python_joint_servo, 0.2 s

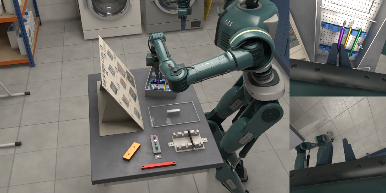R joints 106 97 -102 131 -89 95 43, 293 -387 951, -1 0 -100, -14 -99 0, 26. L joints 75 16 -81 96 77 -96 -20, 425 10 888, -2 0 -100, -99 14 2, 7. Torso joints 370. Base. Camera 385 1587 1968, 6 -79 -60, -100 -3 -5
right.servo_j([1.847, 1.685, -1.773, 2.283, -1.547, 1.653, 0.743])
right.gripper.move(0.026)
left.servo_j([1.314, 0.287, -1.417, 1.670, 1.348, -1.679, -0.355])
left.gripper.move(0.007)
torso.move(0.370)
base.move(0.000, 0.000, 0.000)

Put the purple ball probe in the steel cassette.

left.servo_j([1.313, 0.286, -1.416, 1.670, 1.346, -1.676, -0.353])
left.gripper.move(0.000)
